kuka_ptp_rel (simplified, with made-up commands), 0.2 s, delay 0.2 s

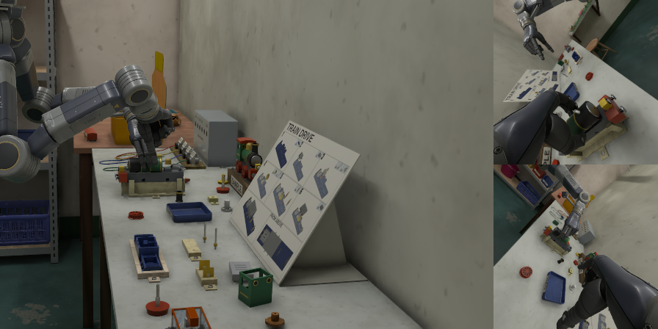R joints 59 33 -45 98 72 -93 -72, 471 -217 200, 30 14 -94, 21 96 21, 72, tips 15 -12 123, 15 106 124, 6 43 74, -10 40 67, -21 39 60. L joints 55 38 -76 88 75 -67 -77, 479 100 96, 26 -14 -95, 0 99 -15, 36, tips 15 -22 124, 23 -73 125, 6 -73 125, -10 -43 56, -22 -42 51. Torso joints 651. Base. Camera 269 -1730 517, 27 94 -22, 96 -27 5

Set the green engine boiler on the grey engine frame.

R: GRIP(71.6)
L: PTP_REL {A1 -0.12, A2 0.07, A3 0.08, A4 0.11, A5 -0.03, A6 -0.04, A7 0.22}
L: GRIP(36.1)
L: SET_thumb({thumb_x -1.3, thumb_y 17.0, thumb_z 3.6})
L: SET_index({index_x 0.6, index_y -9.3, index_z 2.0})
L: SET_middle({middle_x 0.2, middle_y -9.4, middle_z 2.2})
